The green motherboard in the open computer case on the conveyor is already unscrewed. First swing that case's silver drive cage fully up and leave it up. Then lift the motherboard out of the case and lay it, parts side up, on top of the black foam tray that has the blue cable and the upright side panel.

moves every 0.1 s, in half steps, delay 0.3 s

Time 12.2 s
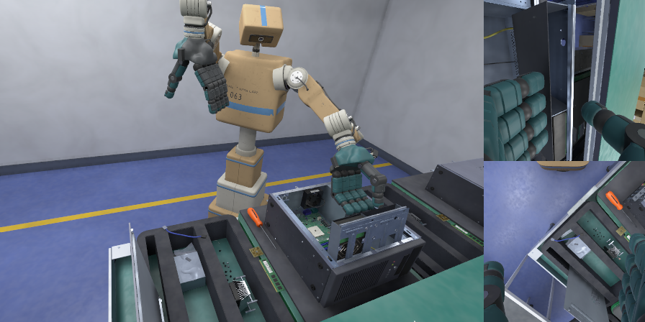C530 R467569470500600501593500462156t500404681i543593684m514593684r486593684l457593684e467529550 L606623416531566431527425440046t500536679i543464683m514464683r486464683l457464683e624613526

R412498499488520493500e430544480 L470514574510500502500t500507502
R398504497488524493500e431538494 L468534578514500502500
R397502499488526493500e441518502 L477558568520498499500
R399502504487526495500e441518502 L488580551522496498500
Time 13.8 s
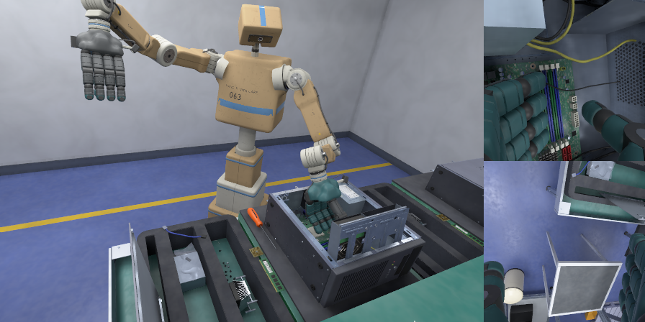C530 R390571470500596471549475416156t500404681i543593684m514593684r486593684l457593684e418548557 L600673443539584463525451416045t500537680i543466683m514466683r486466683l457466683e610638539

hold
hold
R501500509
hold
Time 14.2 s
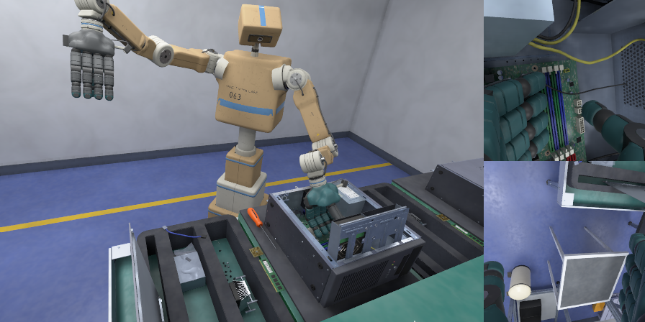C530 R386571471497596471546475415156t500404681i543593684m514593684r486593684l457593684e417550557 L600676443540584463525451416045t500537680i543466683m514466683r486466683l457466683e610639540

L499494502
hold
hold
hold
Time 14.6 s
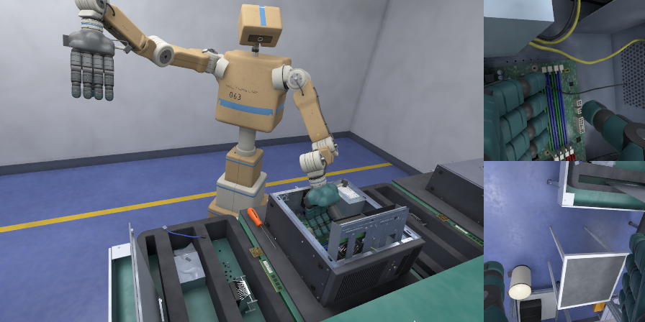C530 R386571471497596471546475415156t500404681i543593684m514593684r486593684l457593684e417549557 L600675443540584463525451416045t500537680i543466683m514466683r486466683l457466683e610639540

L502506501
L503516499
L506516491496500498500
L511506483494502498500
L520498478493502497500
L528494475493502497500
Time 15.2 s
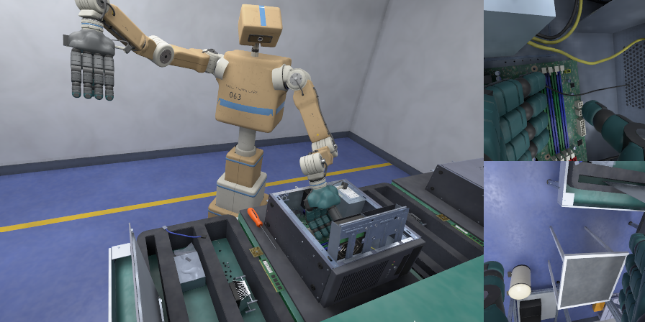C530 R386571471497596471546475415156t500404681i543593684m514593684r486593684l457593684e417549557 L601678442540584462525451417045t500537680i543466683m514466683r486466683l457466683e609639540

L529496471491502496500
L528496468490502494500
L522496466490502494500
L521496463488502493500
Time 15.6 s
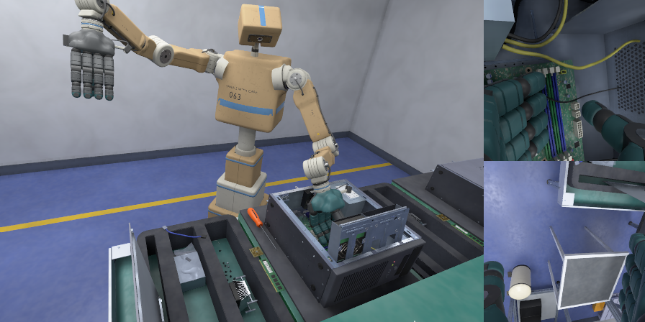C530 R385571471497596471546475415156t500404681i543593684m514593684r486593684l457593684e417549557 L605678437540582458523447418046t500537680i543466683m514466683r486466683l457466683e610638539

L520496463488502493500
L519496464488502493500
L517496468489502495500
L513494473491502496500
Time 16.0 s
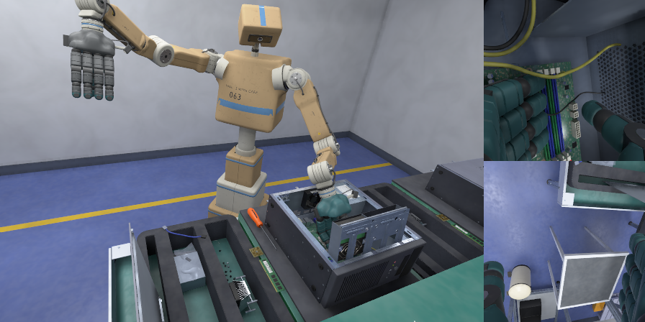C530 R386571471497596471546475415156t500404681i543593684m514593684r486593684l457593684e417549557 L609678429542577452519441422046t500537680i543466683m514466683r486466683l457466683e610637538

L508492486493500497500
L501494498
hold
hold
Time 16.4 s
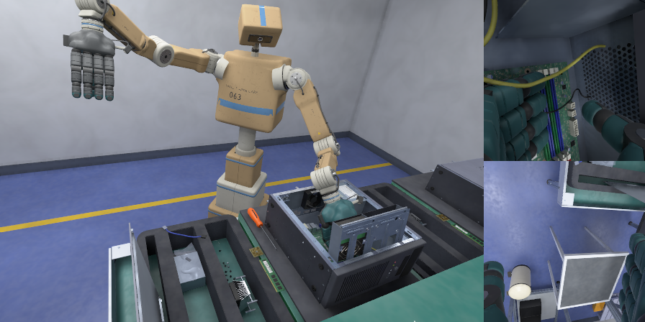C530 R386571471497596471546475415156t500404681i543593684m514593684r486593684l457593684e417549557 L613678421544573447516435425046t500537680i543466683m514466683r486466683l457466683e609635536

L491486505500500506500
L483476506500500517500
L476468505501498524500
L474466507502498527500
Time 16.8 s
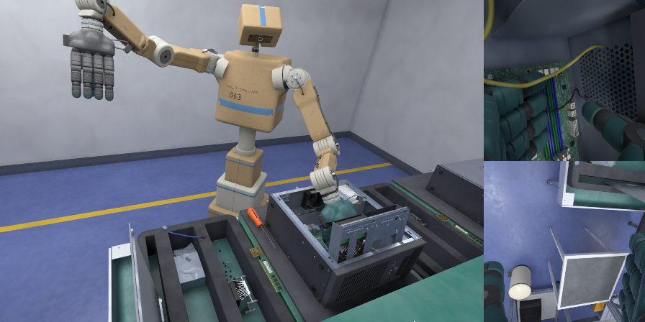C530 R385571471497596471546475415156t500404681i543593684m514593684r486593684l457593684e417549557 L612677422543573446517435426046t500537680i543466683m514466683r486466683l457466683e610635536

L467466512506498528500
L465472522512498529500
L463482539521500524500
L463492554530502521500
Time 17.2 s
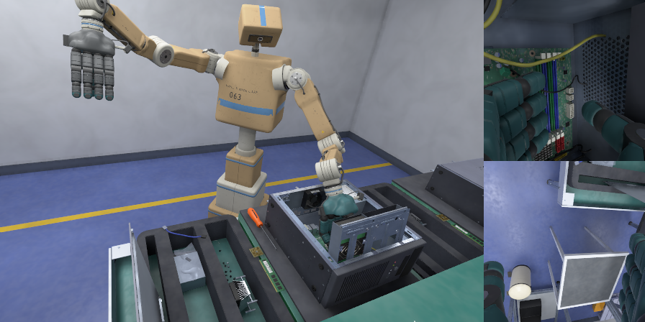C530 R386571471497596471546475415156t500404681i543593684m514593684r486593684l457593684e417549557 L606672423529580448530441425046t500537680i543466683m514466683r486466683l457466683e615631534

L462498562536502519500
L461500564536500517500
L461502564536500517500
L462502562536500517500
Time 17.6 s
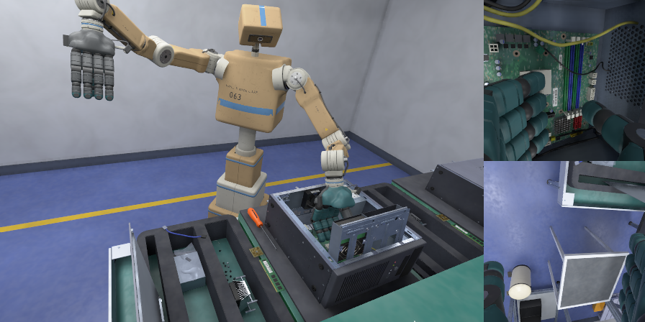C530 R386571471497596471546475415156t500404681i543593684m514593684r486593684l457593684e417549557 L598670433515592465538462416046t500537680i543466683m514466683r486466683l457466683e618626532

L464504561535500514500
L466510557531500513500
L473512545523500512500
L482510534518500509500
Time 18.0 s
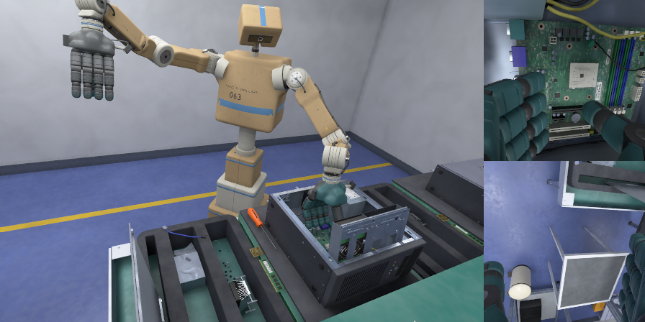C530 R386571471497596471546475415156t500404681i543593684m514593684r486593684l457593684e417549557 L590672446505599489541488410046t500537680i543466683m514466683r486466683l457466683e616625529

L491506522
hold
hold
hold
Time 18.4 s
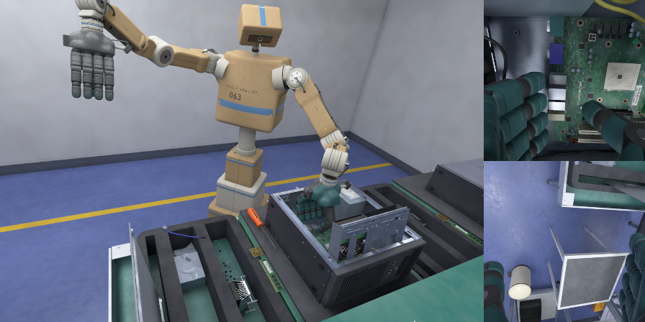C530 R386571471497596471546475415156t500404681i543593684m514593684r486593684l457593684e417549557 L586675453499600502541503409045t500537680i543466683m514466683r486466683l457466683e614625529

hold
R503496510
R503490510e510474497 L498496504e480494492
R503482510e510468497 Le479490494
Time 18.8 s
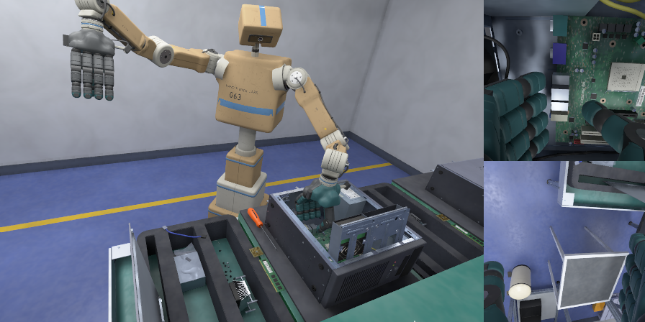C530 R385571471497596471546475415156t500404681i543593684m514593684r486593684l457593684e417549557 L586675454498600503541503409045t500537680i543466683m514466683r486466683l457466683e614625529

R503478510e510464497 L498496504e478486495
R503478510e512460498 Le478486495
R503472510e512454498 Le478484495
R503468510e512450498 L498498504m500499500e476482497
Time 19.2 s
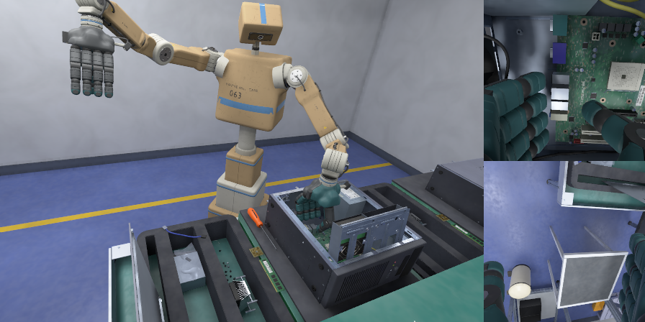C530 R386568471497596471546475415156t500404681i543593684m514593684r486593684l457593684e417546557 L586675454498600503541503409045t500537680i543466683m514466683r486466683l457466683e613623529

R503464510e512446498 Le476478497
R503460510e512444498 Le475474498
R502460512e511442500 Le475472498
R502458512e511440500 Le473472498
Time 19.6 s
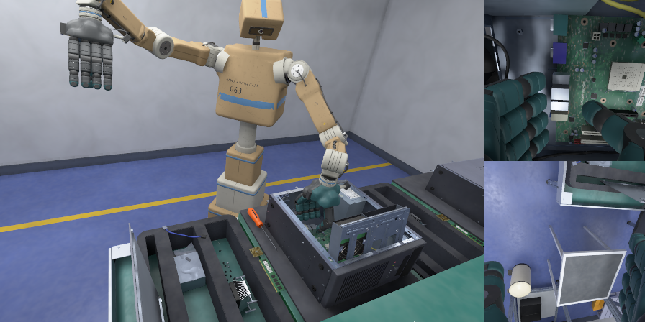C530 R386561471497596471546475415156t500404681i543593684m514593684r486593684l457593684e417539557 L586675454498600503541504409045t500537680i543466683m514466683r486466683l457466683e611619530

R502458512e512438498 L499498502e474470496
R503454510e513434499 Le474468496
R503454510e513436499 Le474468496
R503456510e512438498 Le474466494
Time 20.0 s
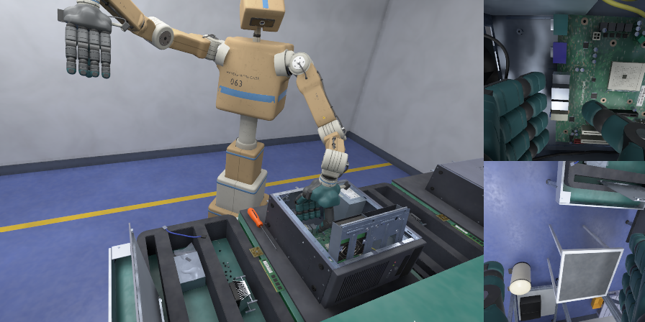C530 R386552471497596471546475415156t500404681i543593684m514593684r486593684l457593684e417529558 L586675454498600503541504409045t500537680i543466683m514466683r486466683l457466683e609613532

R502458512e509442499 Lm500498501e473464493
R502460512e509444499 Le473462491
R502462512e507448499 Le473462491
R503466510e510450497 L498494504e474466489
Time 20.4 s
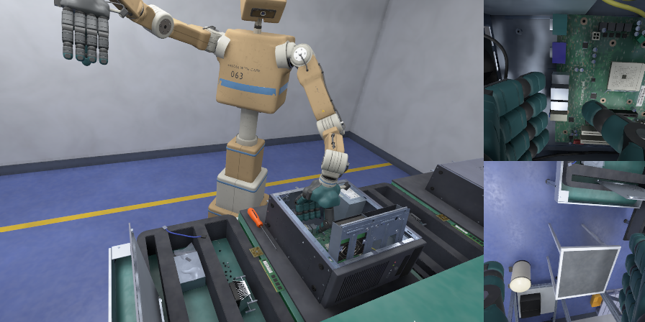C530 R386543471497596471546475415156t500404681i543593684m514593684r486593684l457593684e418519558 L586675454498600503541504409046t500537680i543466683m514466683r486466683l457466683e606606533

R504468510e512450498 Le477468488
R504472512e512454498 Le477472488
R504474512e511458500 Le477474487
R502480512e511462500 L498494504
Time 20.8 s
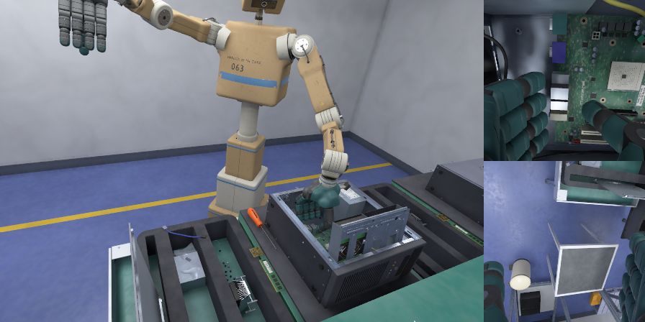C530 R385535471497596471546475415156t500404681i543593684m514593684r486593684l457593684e418512558 L586675454498600503541504409046t500537680i543466684m514466684r486466684l457466684e603600533

R502486512e511468500 L498492504
R502490512e511472500
hold
hold
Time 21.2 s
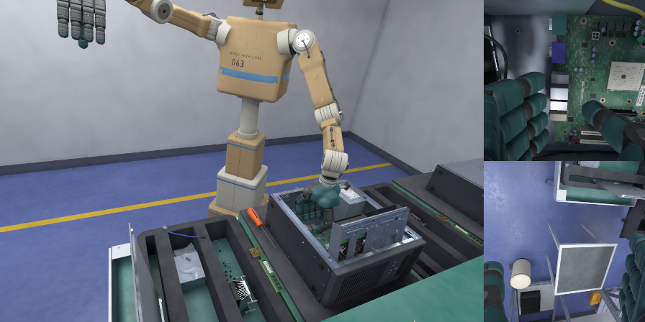C530 R385531471497596471546475415156t500404681i543593684m514593684r486593684l457593684e418508558 L586675454498600503541503409046t500537680i543466684m514466684r486466684l457466684e601596533

hold
L503508508498502499500m500499500
L508524512498506499500
L511532515498508499500
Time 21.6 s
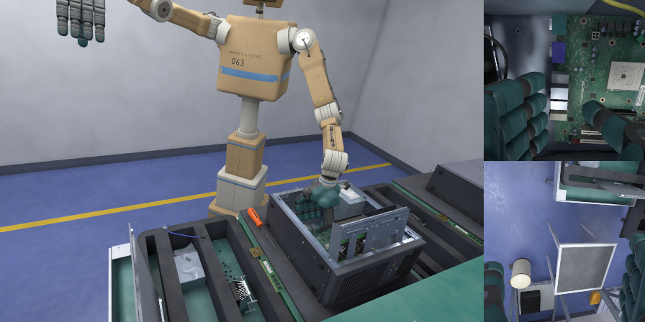C530 R385530471497596471546475415156t500404681i543593684m514593684r486593684l457593684e418507558 L586675454498600503541503409046t500537680i543466684m514466684r486466684l457466684e601596533

L511532515496508498500
L506524513493506497500
L502514512491502496500
L500512511489500495500
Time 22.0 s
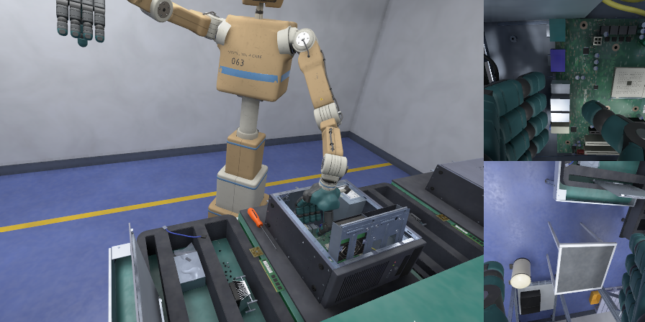C530 R385530471497596471546475415156t500404681i543593684m514593684r486593684l457593684e418507558 L588682456499600502536502407046t500537680i543465684m514465684r486465684l457465684e601597535

L501512509489500495500
L501510509489502495500i500501500r500501500
L501510509489502495500
hold
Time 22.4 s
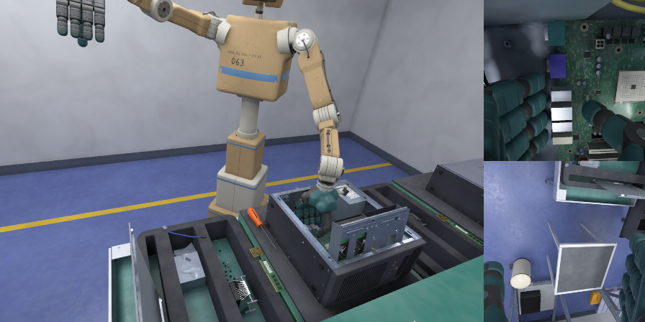C530 R385530471497596471546475415156t500404681i543593684m514593684r486593684l457593684e418507558 L588684456501600497536496407046t500537680i543465684m514465684r486465684l457465684e601600539

Lm500500501
L501508509
hold
Lt500497500i500504500m500503500r500504500l500503500
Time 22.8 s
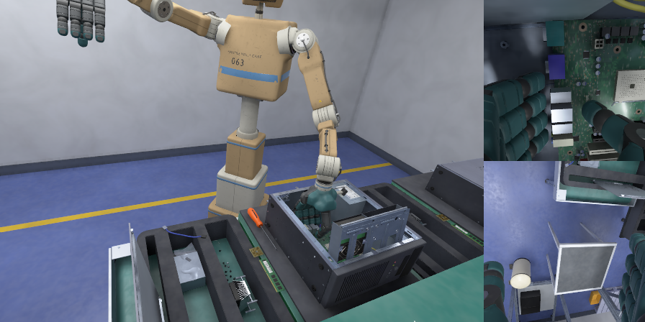C530 R385530471497596471546475415156t500404681i543593684m514593684r486593684l457593684e418507557 L588685456503600494535494406046t500537680i543465684m514465684r486465684l457465684e601601540

Lt500495500i500506500m500505500r500506500l500505500
Lm500505500l500505500
Lt500495500i500505500m500505500r500505500l500505500
Lt500495500i500505500m500505500r500505500l500505500
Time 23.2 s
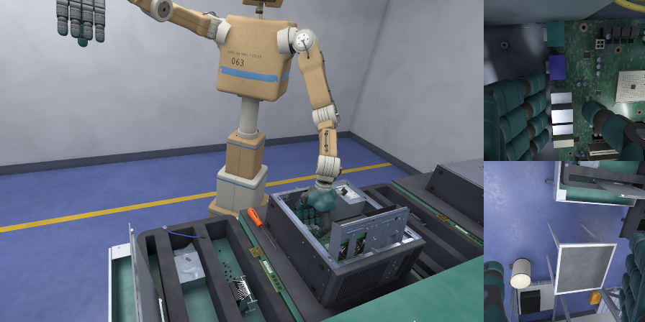C530 R385530471497596471546475415156t500404681i543593684m514593684r486593684l457593684e418507557 L588685457503600494535494406043t500536680i543467684m514467684r486467684l457467684e601601540

L502506505494500500500t500495500i500505500m500505500r500505500l500505500
Lt500495500i500506500m500506500r500506500l500506500
Lt500495500i500506500m500506500r500506500l500506500
L500504504t500495500i500501500m500506500r500506500l500506500
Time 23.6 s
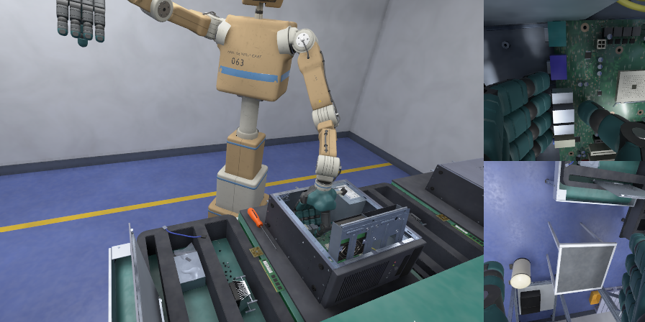C530 R385530471497596471546475415156t500404681i543593684m514593684r486593684l457593684e418507558 L588685457503600494535493406032t500531680i543473684m514473684r486473684l457473684e602601541

Lt500495500m500500499r500506499l500506499
Lt500501500r500506499l500506499
Lt500501500r500502499
hold
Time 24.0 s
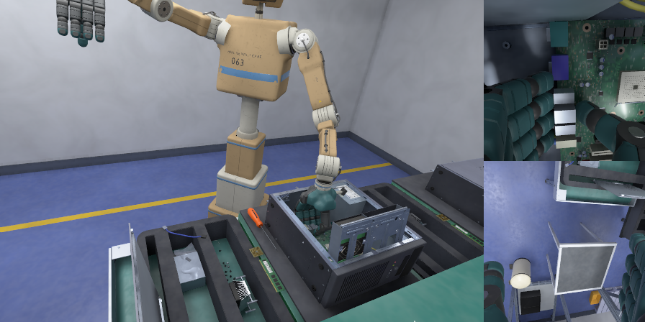C530 R385530471497596471546475415156t500404681i543593684m514593684r486593684l457593684e418507558 L588685457503600494535493407025t500527680i543476684m514476684r486476684l457476684e602601541

Lm500499500r500501500
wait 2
Lt500499500i500501500m500501500l500501500
Lt500488496i500506498m500506498r500506498l500506498
Lt500476490i500511496m500511496r500511496l500511496
Lt500467485i500516495m500516495r500516495l500516495
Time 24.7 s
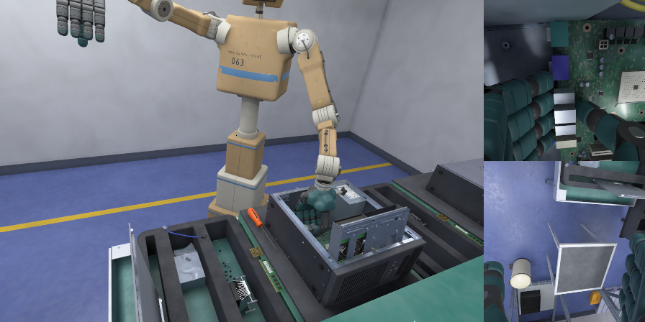C530 R385530471497596471546475415156t500404681i543593684m514593684r486593684l457593684e418507557 L588685457503600494535493407026t500528681i543476684m514476684r486476684l457476684e602601541

Lt500469485
Li500514495m500514495r500514495l500514495
hold
Li500514495m500514495r500514495l500514495
hold
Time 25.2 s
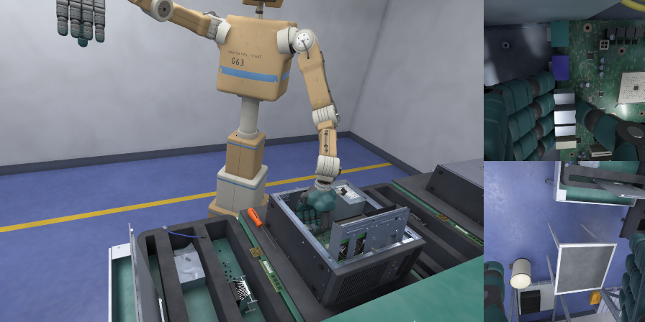C530 R385530471497596471546475415156t500404681i543593684m514593684r486593684l457593684e418507557 L588685457502600494535494407021t500524679i543478683m514478683r486478683l457478683e602601541

L501500503
L501486503498498499500
L499470502504498502500
L500454500509496504500
L498442499511496505500
L498438499513496505500
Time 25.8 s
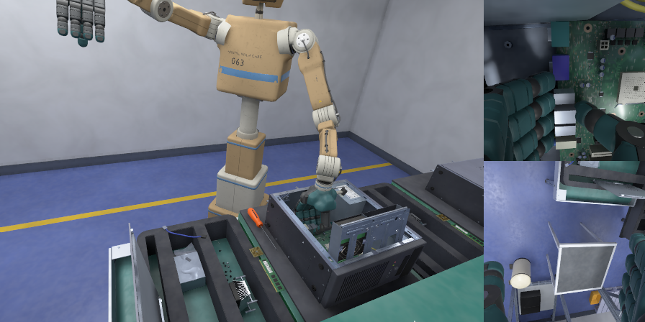C530 R386530471497596471546475415156t500404681i543593684m514593684r486593684l457593684e418507558 L588684457501600497536497407021t500525679i543478683m514478683r486478683l457478683e602600539

L497436501514496503500
L498440499512496503500
L496450498509496504500
L497470501
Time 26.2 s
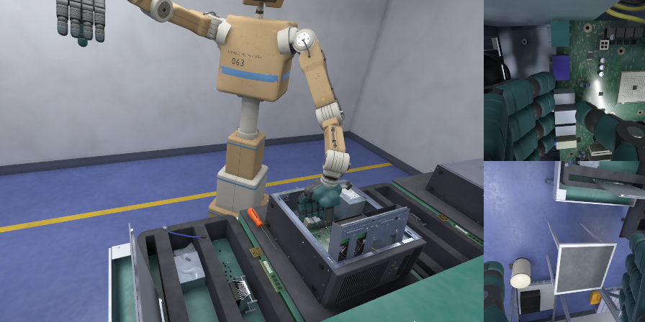C530 R385530471497596471546475415156t500404681i543593684m514593684r486593684l457593684e418507558 L588673457497600509539510408021t500525679i543478683m514478683r486478683l457478683e603594533

hold
L498492504
hold
hold
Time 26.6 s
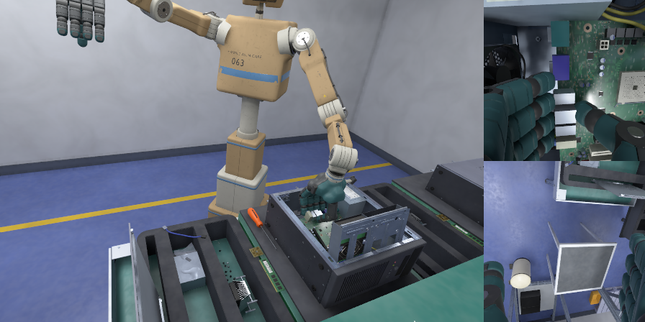C530 R385530471497596471546475415156t500404681i543593684m514593684r486593684l457593684e418507558 L587667457495599515540516410021t500525679i543478683m514478683r486478683l457478683e603591529

hold
L495474507496500494500
L492454510497502490500
L490442513498502488500
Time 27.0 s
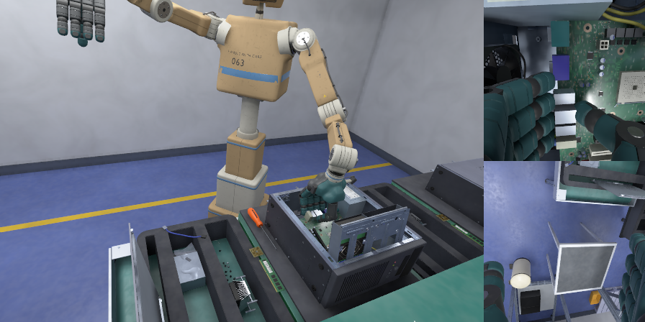C530 R385530471497596471546475415156t500404681i543593684m514593684r486593684l457593684e418507558 L587667457495599515540516410021t500525679i543478683m514478683r486478683l457478683e603591529

L490440515501502487500
L490444520500502489500
L489450521499502491500
L494456526
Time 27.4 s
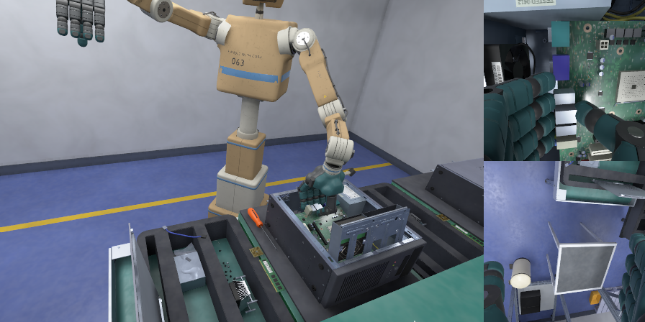C530 R385530471497596471546475415156t500404681i543593684m514593684r486593684l457593684e418507558 L586659458501599516540514409021t500525680i543479683m514478683r486479683l457478683e603591529

L492458529
L496462531496500500500
L497468529494500504500
L500480522
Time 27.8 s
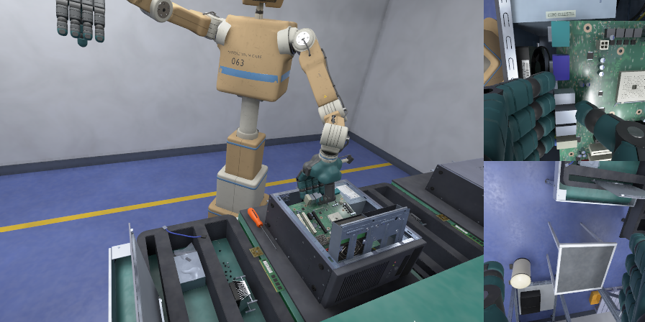C530 R385530471497596471546475415156t500404681i543593684m514593684r486593684l457593684e418507558 L584649463506598517540513409021t500525680i543479683m514478683r486479683l457479683e605592531

hold
hold
hold
hold
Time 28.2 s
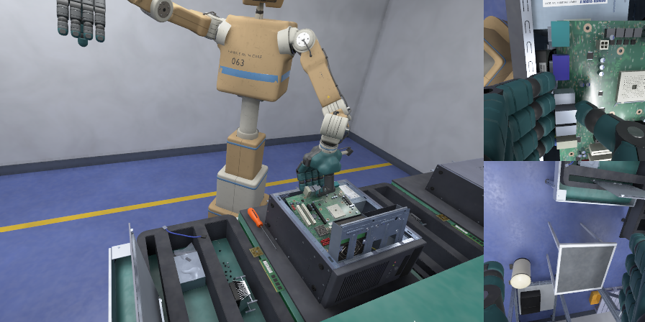C530 R386530471497596471546475415156t500404681i543593684m514593684r486593684l457593684e418507558 L584646467504599515540512409021t500525680i543479683m514478683r486479683l457479683e609592534

hold
hold
hold
L501494503
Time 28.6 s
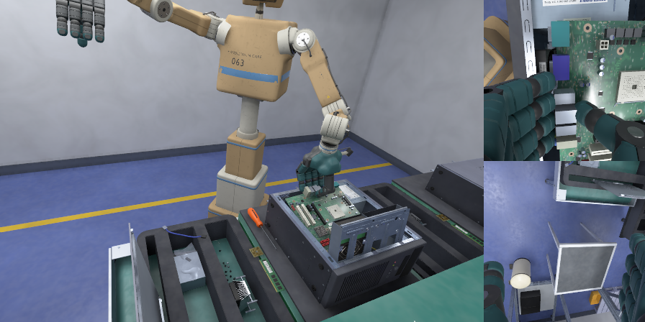C530 R385530471497596471546475415156t500404681i543593684m514593684r486593684l457593684e418507558 L584646466504599516540513409021t500525680i543479683m514478683r486479683l457479683e609592534

hold
hold
hold
hold
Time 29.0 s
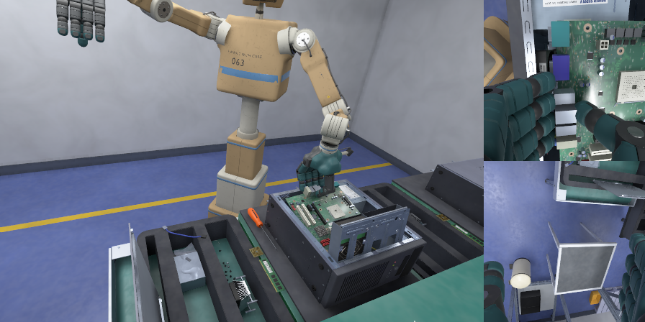C530 R385530471497596471546475415156t500404681i543593684m514593684r486593684l457593684e418507558 L584646467504599516540513409021t500525680i543479683m514478683r486479683l457479683e609592534

L498492504
L498492506
L492488514497498503500
L485484526496498505500
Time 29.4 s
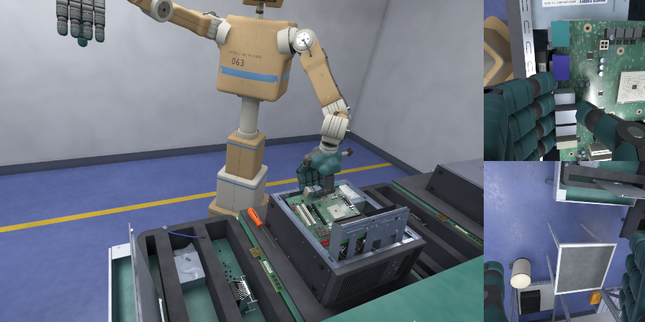C530 R385530471497596471546475415156t500404681i543593684m514593684r486593684l457593684e418507558 L584646466504599516540513409021t500525680i543479683m514478683r486479683l457479683e609592534

L482482534496498505500
L478482539496498505500
L477482540497498507500
L479484541501498509500
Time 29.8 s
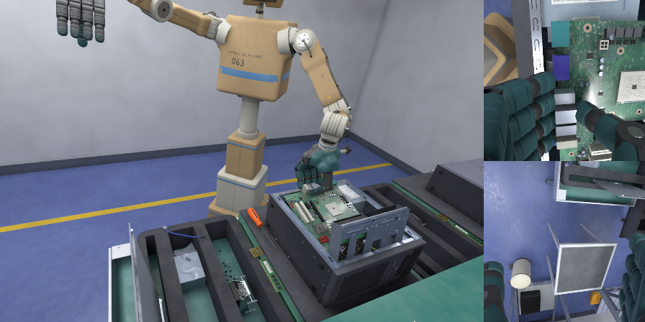C530 R385530471497596471546475415156t500404681i543593684m514593684r486593684l457593684e418507558 L581644471501599515540513409021t500525680i543479683m514478683r486479683l457479683e612593537

L482488540503498510500
L482490538503498510500
L484488539503498510500
L484488539504498510500
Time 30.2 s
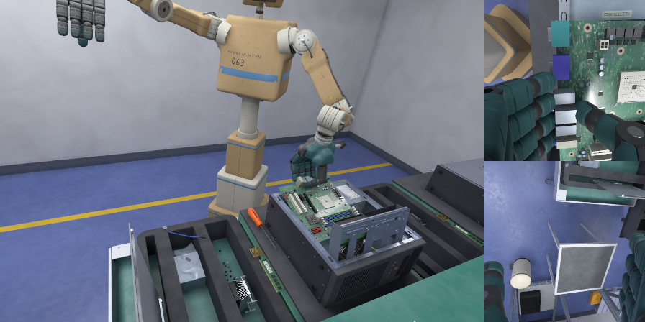C530 R385530471497596471546475415156t500404681i543593684m514593684r486593684l457593684e418507558 L577642479494599516541517410021t500525680i543479683m514478683r486479683l457479683e616594541

L485490537503498508500
L488490534503498508500
L493490523
hold
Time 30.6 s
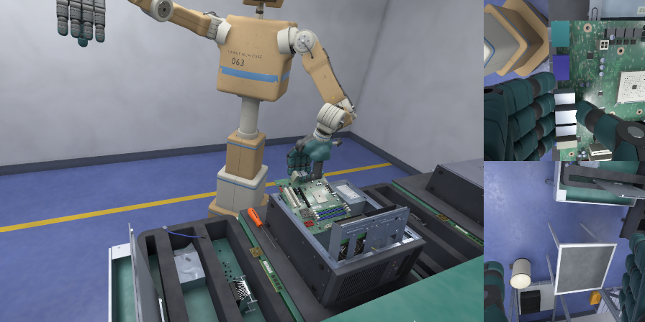C530 R386530471497596471546475415156t500404681i543593684m514593684r486593684l457593684e418507558 L574642486487597520541524412021t500525680i543479683m514479683r486479683l457479683e620594545

hold
L499494502
hold
hold
